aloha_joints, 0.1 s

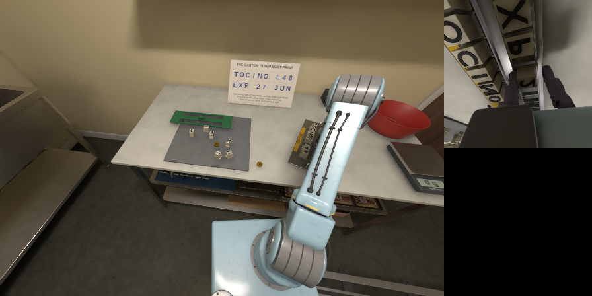R joints 26 48 -16 88 6 49 -29, 548 -344 838, 8 -4 -100, -55 -84 -1, 37. Torso joints 468. Base. Camera 16 182 1450, 63 -2 -78, -4 -100 0
[0.450, 0.832, -0.271, 1.534, 0.099, 0.848, -0.504, 0.51, 0.468, 0.000, 0.000, 0.000]

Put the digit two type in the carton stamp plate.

[0.442, 0.826, -0.274, 1.532, 0.094, 0.857, -0.498, 0.51, 0.468, 0.000, 0.000, 0.000]
